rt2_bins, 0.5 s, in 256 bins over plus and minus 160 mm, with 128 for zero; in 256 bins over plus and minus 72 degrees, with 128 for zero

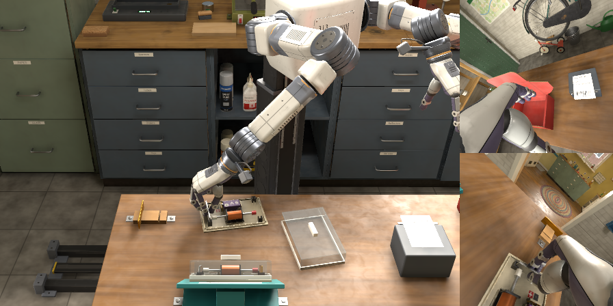R 354 -583 32, -1 -2 -100, -39 -92 2, 2, tips 16 37 124, 24 53 126, 7 55 125, -10 43 56, -22 42 51. L 623 -57 302, 0 0 -100, -100 0 0, 96, tips 15 12 123, 21 -106 124, 4 -106 125, -13 -107 122, -28 -104 102. Base. Camera 1361 -1112 1009, -70 42 -57, 51 86 0

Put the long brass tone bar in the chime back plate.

0 116 106 167 129 127 125 213 127 126 128 128 132 127 127 131 128 128 126 135 128 126 134 128 128 128 128 128 128 0 128 128 128 128 128 128 128 128 128 128 128 128 128 128 128 128 128 128
